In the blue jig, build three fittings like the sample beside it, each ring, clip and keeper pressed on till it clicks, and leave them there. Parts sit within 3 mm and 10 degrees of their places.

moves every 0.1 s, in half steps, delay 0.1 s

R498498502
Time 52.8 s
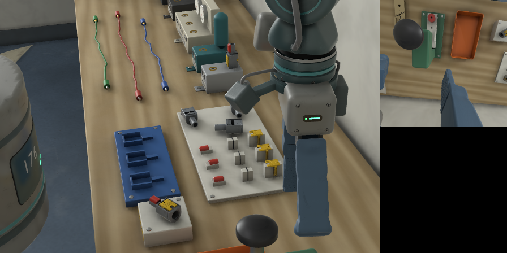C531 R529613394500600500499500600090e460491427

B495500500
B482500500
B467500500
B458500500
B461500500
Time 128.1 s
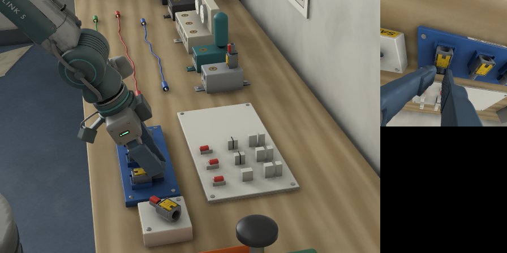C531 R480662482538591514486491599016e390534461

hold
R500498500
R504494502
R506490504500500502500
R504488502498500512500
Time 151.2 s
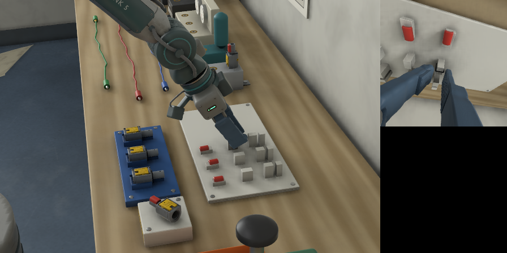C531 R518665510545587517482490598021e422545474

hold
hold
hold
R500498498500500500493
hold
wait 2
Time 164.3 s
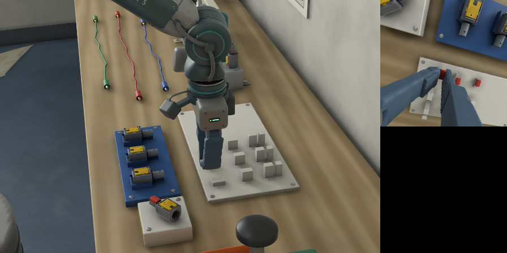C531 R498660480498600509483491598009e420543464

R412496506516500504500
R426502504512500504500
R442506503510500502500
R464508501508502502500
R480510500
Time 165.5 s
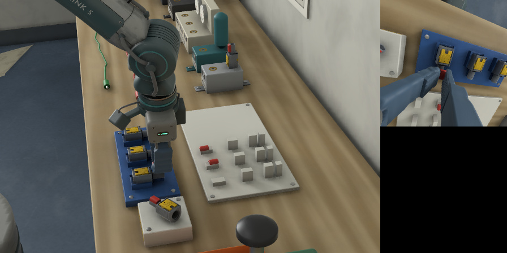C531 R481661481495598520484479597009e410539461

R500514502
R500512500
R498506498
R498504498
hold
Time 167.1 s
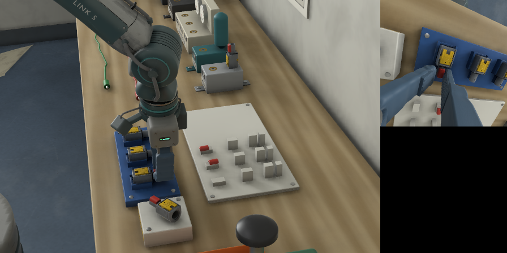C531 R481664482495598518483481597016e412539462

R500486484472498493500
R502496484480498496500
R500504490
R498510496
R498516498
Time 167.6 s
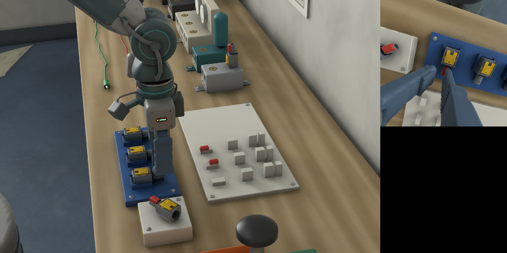C531 R481662479499600500482500598016e408538465

R498518500
R498526500
R498528500
hold
hold
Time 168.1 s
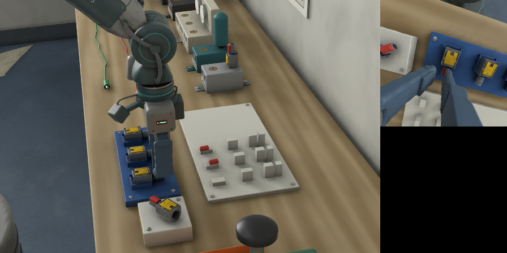C531 R481662479499600500482500598016e410538465

R498512500
R498496500
R498488500
R502480502500500498504
R518476512
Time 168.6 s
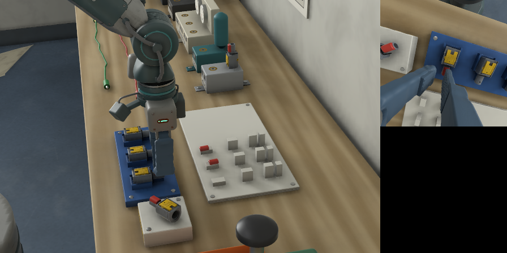C531 R481661479499600500482500598016e409538465

R541478525
R561486535
R571494542500502500500
R575502544
R573508542
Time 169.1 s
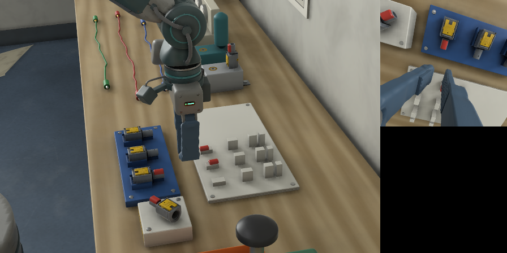C531 R495658487499600500482500598020e416541467

R555518533
R536524523
R516524510
R506516502
R500508500
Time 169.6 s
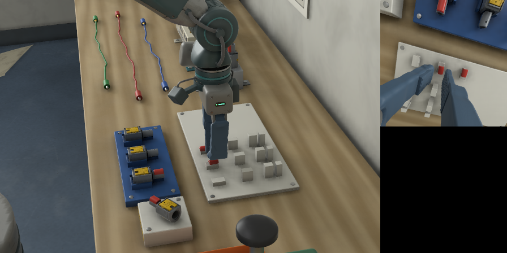C531 R506664493499600499482500598020e428548472

hold
R498498498
hold
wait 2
R500508500
R502518500
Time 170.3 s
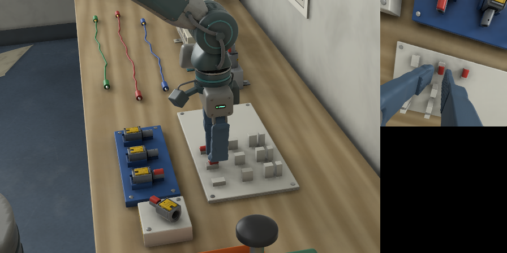C531 R506664493499600500482500598020e429548472

R502524498
R500522498
R498514498
R498508498
R500502496
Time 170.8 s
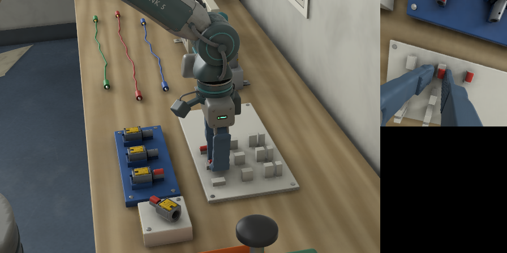C531 R506670493499600500482500598020e432550473

R500500494
hold
hold
hold
R498500498500500500488
hold
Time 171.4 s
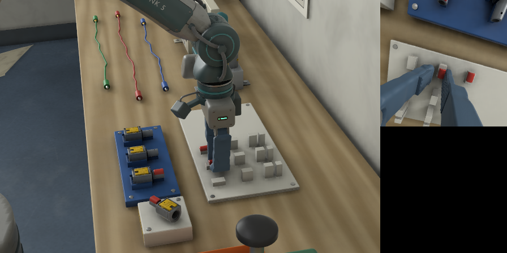C531 R507670493499600500482500598020e432550473

hold
hold
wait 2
R498498498
R498494500
R498486500
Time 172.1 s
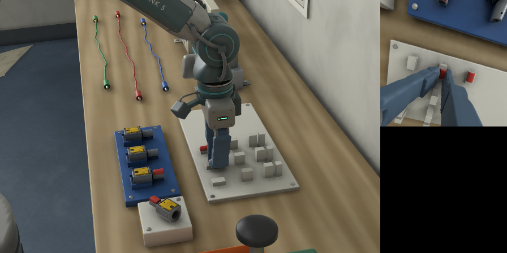C531 R507670493499600500482500598010e432550473

R496476502
R484458504504502500500
R466446507510504502500
R440452511514504502500
R418470516516502504500
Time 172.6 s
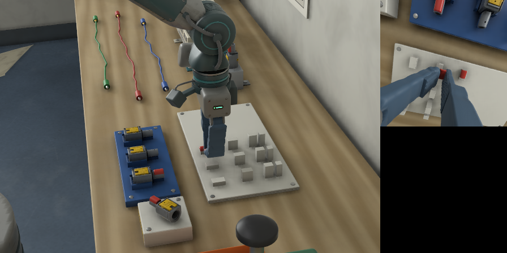C531 R504663494499600503484497599010e427547471

R406488520516502504500
R408496520516504504500
R422502514512504504500
R440506511510502502500
R462510507508500502500
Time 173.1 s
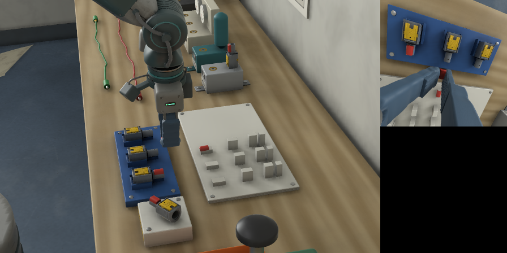C531 R483659498497599516487484598010e411539468

R478510504
hold
hold
hold
hold
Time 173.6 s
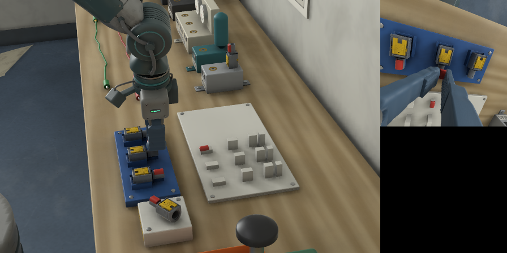C531 R477661500496598519487480597010e409538467

hold
R498506500
R498514500
R498516500
R498510500
R498506500
R498504498
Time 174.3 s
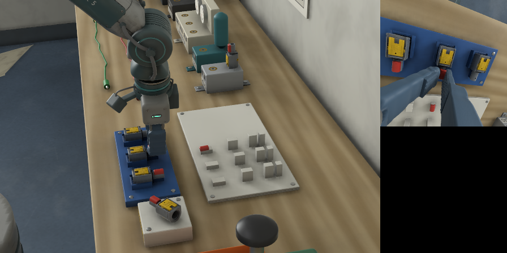C531 R477664500495598519487481597010e411539468

hold
hold
R498498500
hold
R498498500502500500507
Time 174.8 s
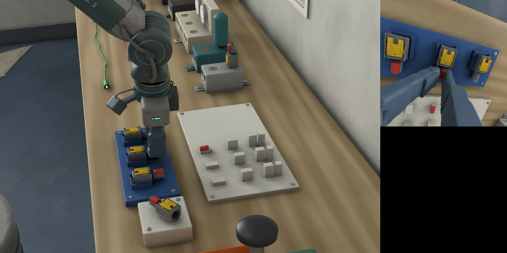C531 R477665500496598519487481597010e411539468

hold
hold
hold
hold
R498494500
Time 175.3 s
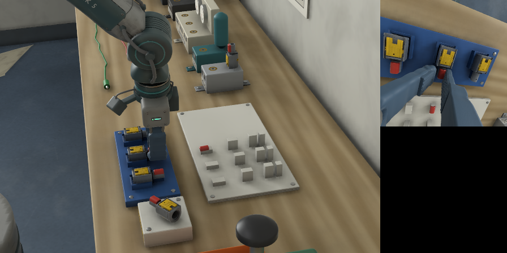C531 R477665500495598520487480597017e411539468

R498488500498500500500
R498480498486496498500
R496474496474494495500
R498480492472494493500
R502490486476496493500
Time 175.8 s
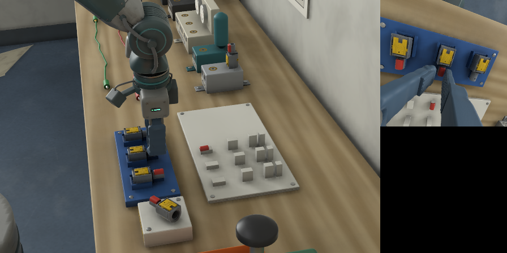C531 R477662499496599511485489598017e409539469

R502502486
R498508494494498500500
R496512498
R498516500
R498522498
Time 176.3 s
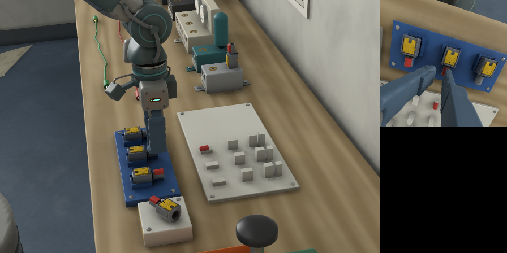C531 R478662498499600499482500598017e409539471

R496528498
hold
R496526500
R496526500500500500500
hold
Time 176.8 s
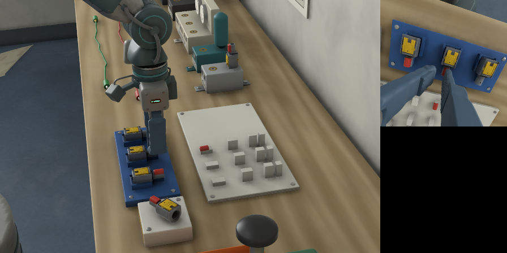C531 R478663498499600500482500598017e410539471

R496524498
R496512498
R496496498
R496488500
R502480502500500498504
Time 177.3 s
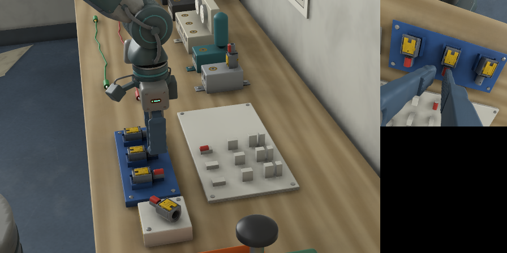C531 R478662497498600500482500598017e409539471

R532476513
R568478523
R595488532
R601500536
R583514530
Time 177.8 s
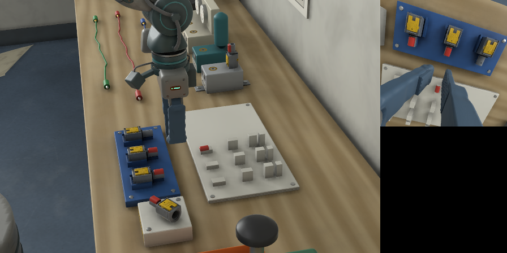C531 R489658502499600499482500598021e416542473

R560524521
R530524511502502498500
R512520504
R500512498
hold
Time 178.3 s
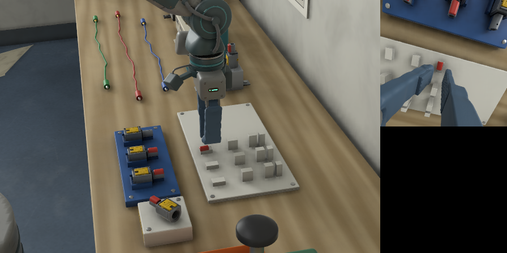C531 R503664507499600500483500599021e428549478

hold
hold
hold
R494506498
R490516496
R490522496
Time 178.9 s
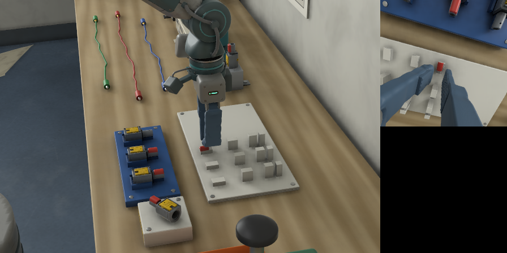C531 R503665507499600500483500599021e428549478

R496522498
R498516498
R498508498
R498500496
R498500494
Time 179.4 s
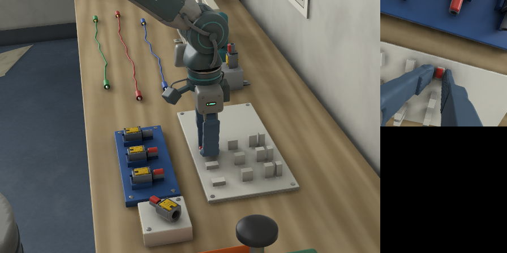C531 R502670506499600500483500599021e430550478

hold
hold
R498500496498500500500
R498500496498500500488
hold
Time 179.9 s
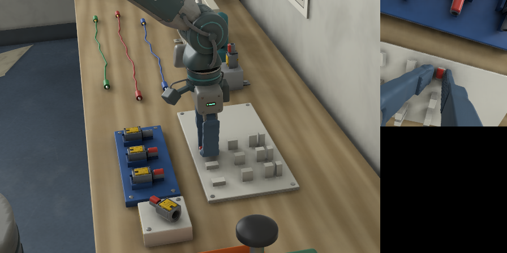C531 R502670506500600500483500598021e430550478

hold
hold
hold
hold
R500500496500500500497
hold
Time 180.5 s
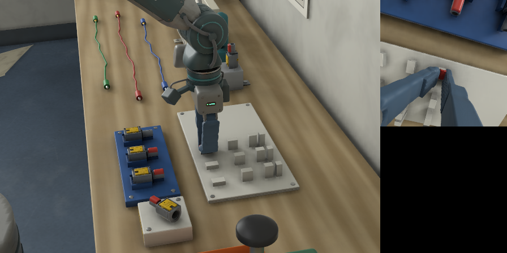C531 R502670506499600500483500598010e430550478

hold
R498498498
R498494500
R498486500
R496476502
R484458506506500500500
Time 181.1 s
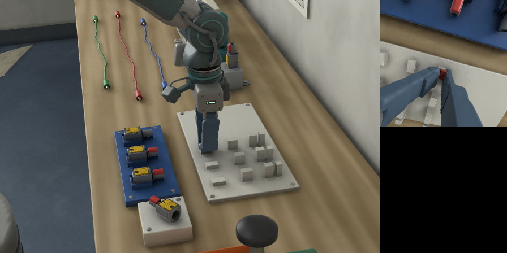C531 R502668506499600500483500598010e429550478

R468444513510502502500
R442452523514504504500
R421472532514504504500
R407490536516502504500
R409496536516502502500
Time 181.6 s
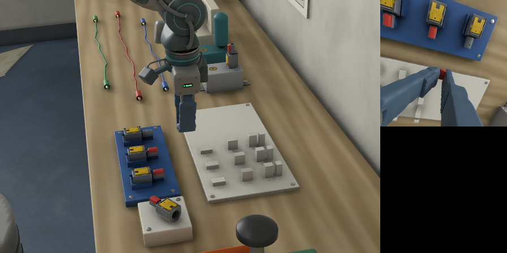C531 R489659512497600509485491598010e419543475

R423502528514504502500
R442504521510502502500
R464508513508502502500
R480510508
R490506502
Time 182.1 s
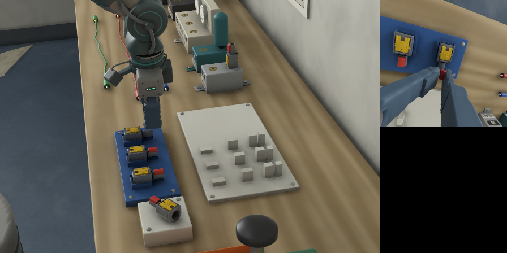C531 R474661518497598519487481597010e409539473

hold
hold
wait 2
R500506498500498502500
R500512500500496502500
R498514500502496500500
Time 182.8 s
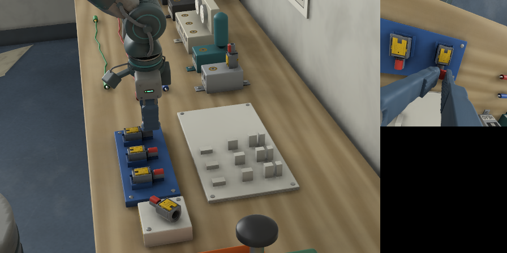C531 R474662518496598519487481597010e409539474

R496510500
R496508498
R498504498
hold
R500498498
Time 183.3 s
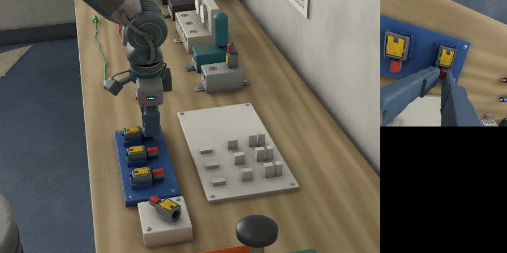C531 R474665518495598520485480597010e411540474

hold
R498498498
hold
R498498498500500500506
hold
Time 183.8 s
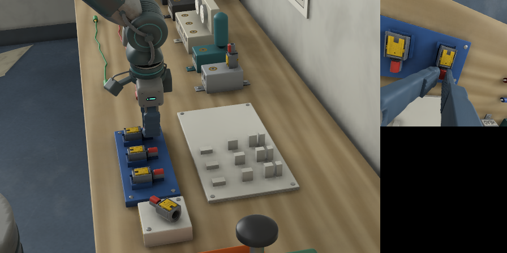C531 R474665518495598520485480597010e411540474

hold
hold
R498496500
R498492500
R498488500498500500500
R496480498486498498500
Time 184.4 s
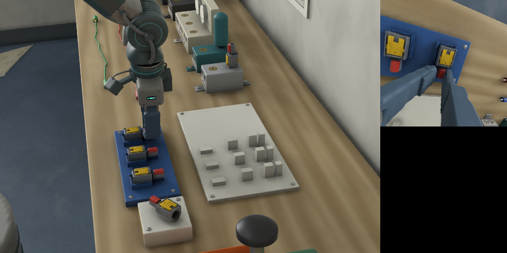C531 R474665518495598519485480597016e411540474

R496476494476496495500
R500480488472496493500
R502490482476496495500
R502500488486498498500
R498508494
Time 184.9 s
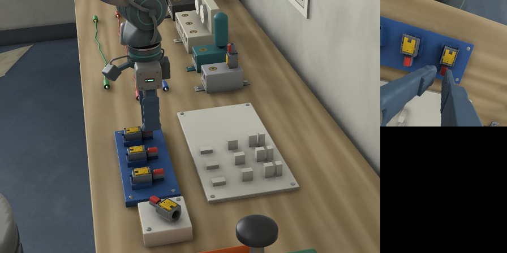C531 R474661516498600500482499598016e409540477

R496514498
R496516498
R498522498
R498528498
R496528496
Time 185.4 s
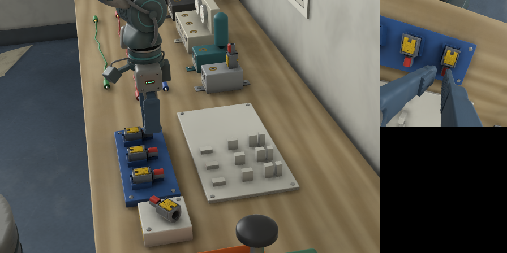C531 R474662516499600500482500598016e410540478

hold
hold
hold
R496512498
R496496498
R496488498
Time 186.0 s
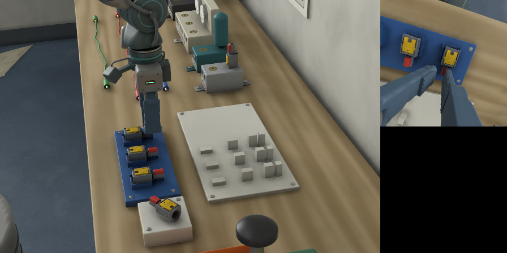C531 R474662516498600500482500598016e410540478

R498476498500500496540
R498452498502500486540
R500430496505500476540
R496416490507500470526
R492418486507500468500
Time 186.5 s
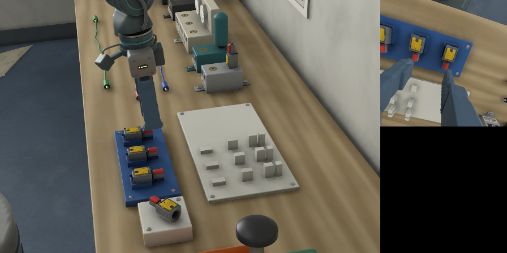C531 R474652516509600502482500598060e402537473

R479432474507500468500
R467448461507500470500
R465470457505500474500
R469486463504500480500
R479496476502500488500
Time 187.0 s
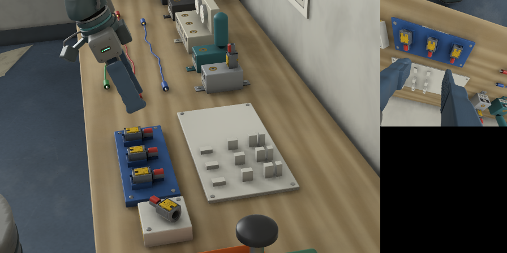C531 R468639508534594507482500598060e378533459

R484498484502500492500
R492498492
hold
R498498498
hold
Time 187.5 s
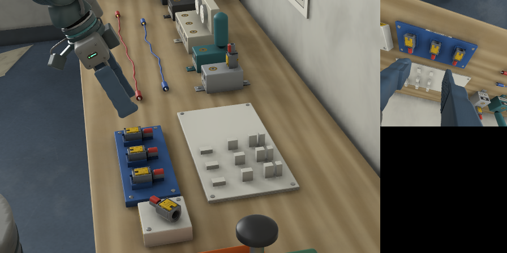C531 R466639505539592508482499598060e371534454

hold
hold
hold
hold
hold
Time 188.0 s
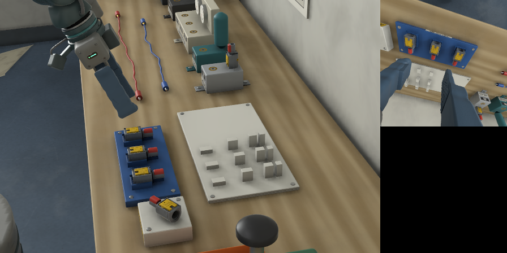C531 R466639505539592508482499598060e371534454

hold
hold
hold
hold
hold
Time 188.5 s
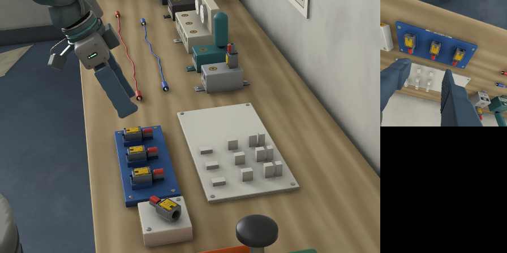C531 R466639505539592508482499598060e371534454

done
